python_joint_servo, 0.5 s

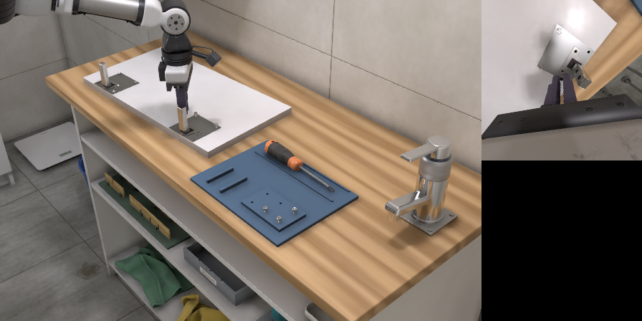R joints -65 108 112 80 67 72 -165, 766 282 66, 0 -1 -100, -39 -92 0, 8. Torso joints 610. Camera 481 -944 778, 27 78 -57, 94 -35 -4
arm.servo_j([-1.128, 1.878, 1.962, 1.394, 1.176, 1.261, -2.884])
arm.gripper.move(0.008)
torso.move(0.610)

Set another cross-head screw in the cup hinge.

arm.servo_j([-1.125, 1.859, 1.979, 1.400, 1.193, 1.236, -2.891])
arm.gripper.move(0.000)
